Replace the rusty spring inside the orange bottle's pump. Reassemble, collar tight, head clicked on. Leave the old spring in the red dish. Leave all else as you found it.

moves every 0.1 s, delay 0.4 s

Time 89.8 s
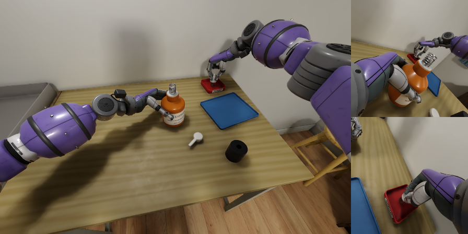C549 R546590391500600500418500557004t515536624i523555625m506556625r490541560e573536307 L497587338590540486485501401078t516506625i521413626m505412626r488413622e406563261 E485548

R484469483500495500500e520481492
R476472473500492500500
R471473467500491500500
R469473466499490500500t501513496i499494498m500493497r500501500
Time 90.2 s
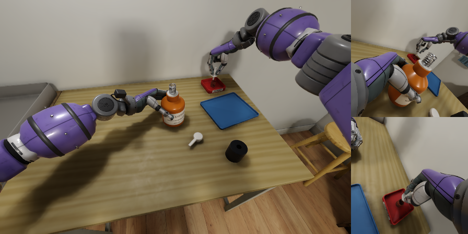C549 R545578390500600500417500556004t515536624i523555625m506556626r490542556e577531306 L497587338590540486485501401078t516506625i522413626m505412626r488413622e406563261 E485548

R469473466499490500500t501514495i499493498m500492496
R468473466499490501500t501515495
R469472465499490501500e504487496 Le500501500
R469473466499490500500e500487498
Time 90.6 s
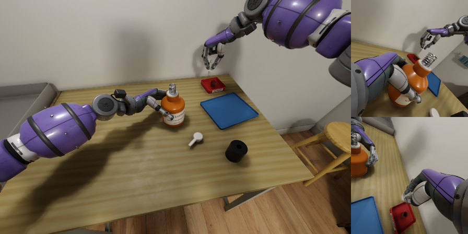C549 R533566377500600501411500545004t515536624i523555625m506556626r490543556e586525302 L497587338590540486485501401078t516506625i521413626m505412626r488413622e406563261 E485548

R468474465500490500500e498486499
R467477465500490501500
R467483464499490501500
R465488463499490500500
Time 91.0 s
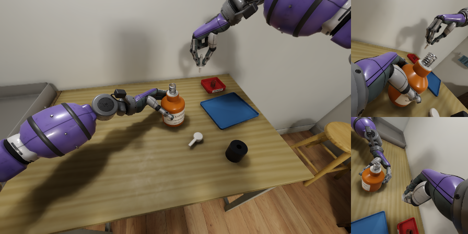C549 R520554362500600500405500531004t515536624i524555625m506555626r490543556e588519300 L497587338590540486485501401078t516506625i522413626m505412626r488413622e406563261 E485548

R470496468499491500500
R474502473500492500500e493496503
R484508483
R492511492500498501500
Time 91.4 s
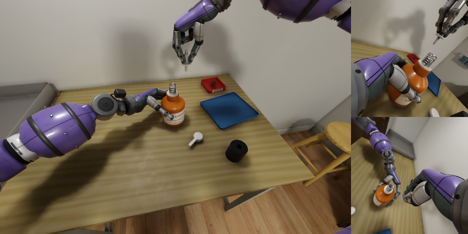C549 R505546346500600500401500517004t515536624i524555625m506555626r490543556e585515301 L497587338590540486485501401078t516506625i522413626m505412626r488413622e406563261 E485548

R497510498
R499504500
R500501500499500500500
hold
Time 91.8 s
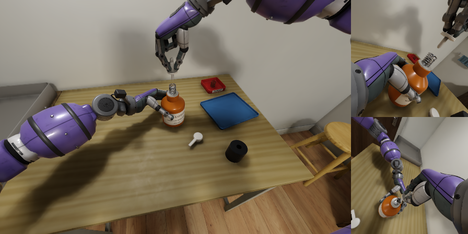C549 R497549338500600501400500509004t515536624i524555625m506555626r490543556e584516302 L497587339590540486485501401078t516506625i522413626m505412626r488413622e406563261 E485548

hold
hold
hold
R501504499501500501500
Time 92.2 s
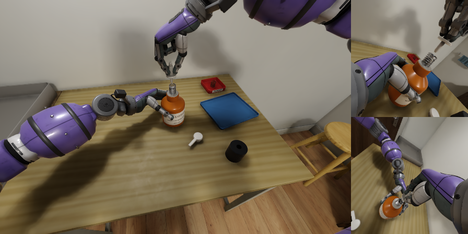C549 R497550337500600500400500509004t515536624i524555625m506555626r490543556e584516302 L497587338590540486485501401078t516506625i521413626m505412626r488413622e406563261 E485548

R502508499
R503509499500500502500
R502508499500499502500
R501508500
R500507501500500501500
R500508501
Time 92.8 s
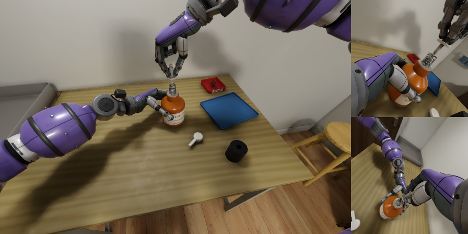C549 R497552337499600501400498509004t515536624i524555625m506555626r490543556e585518301 L497587338590540486485501401078t516506625i521413626m505412626r488413622e406563261 E485548

R500510500
R500512500
R500514500
R501514500
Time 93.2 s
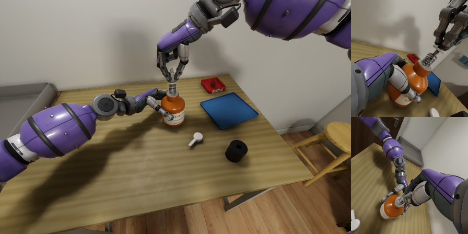C549 R498555337496600501400496508004t515536624i524555625m506555626r490543556e587520301 L497587338590540486485501401078t516506625i522413626m505412626r488413622e406563261 E485548

R501516500
hold
hold
R500510501
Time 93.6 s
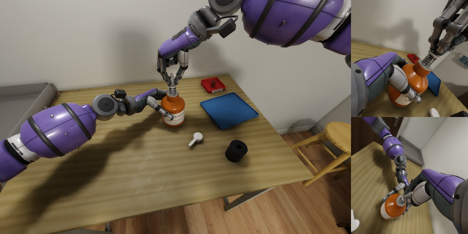C549 R497559337496600501400496509003t515536624i524555625m506555625r490543556e587522301 L497587339590540486485501401078t516506625i521413626m505412626r488413622e406563261 E485548

R500505500
R500502500e500497500
R500501500
R500501500
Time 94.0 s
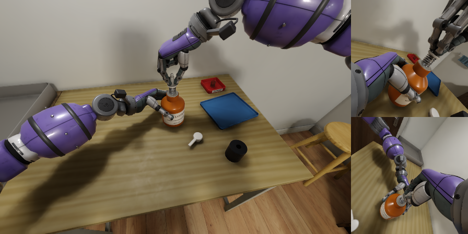C549 R498559337496600501400496509003t515537624i524555625m506555625r490543556e587522301 L497587339590540486485501401078t515506625i521413626m505412626r488413622e406563262 E485548

hold
hold
R500501500500499500500t501508498i499496499m500496499
Rt500501500i500499500m500499500
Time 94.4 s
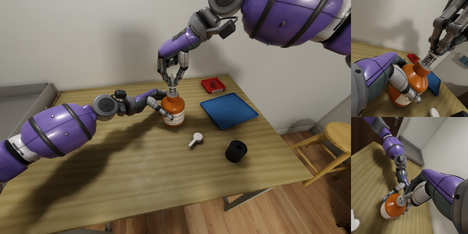C549 R498559337496600501400496509004t515536624i524555625m506556625r490543556e587521301 L497588339590540486485501401078t516506625i521413626m505412626r488413622e406563261 E485548

R500502500t500499500i500501500m500501500
Rt500499500i500502500m500502500
Rt500498500i500502500m500502500
R500502500t500497500i500503500m500503500
R500502501t500492499i500509499m500510499r500498504
R500500501t500488500i500514500m500517499r500499505
